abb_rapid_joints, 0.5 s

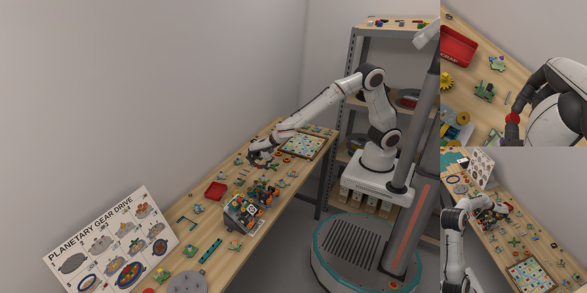R joints -48 20 104 -58 48 68, 541 404 110, 0 -2 -100, 100 -2 0, 6, tips 24 47 154, 25 84 157, 9 64 89, -15 61 79, -31 59 72. Torso joints 504. Base. Camera -60 1421 1004, 54 -65 -54, -80 -60 -8
MoveAbsJ [-48.4,19.7,103.7,-58.3,47.5,68.1], vmax, fine, tool0;
g_MoveTo 6.3;
Set_thumb [24.2,46.6,154.2];
Set_index [25.5,84.4,156.6];
Set_middle [9.4,64.1,88.5];
Set_ring [-14.6,61.2,79.3];
Set_little [-31.1,59.3,72.3];
Set_torso [504.4];
Set_base [0.0,0.0,0.0];

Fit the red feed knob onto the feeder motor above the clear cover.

MoveAbsJ [-56.1,29.3,92.7,-59.1,52.9,71.1], vmax, fine, tool0;
g_MoveTo 0.0;
Set_thumb [25.0,52.5,152.1];
Set_index [26.4,78.9,154.3];
Set_middle [9.4,63.3,89.1];
Set_ring [-15.0,61.7,78.5];
Set_little [-30.4,59.2,72.5];
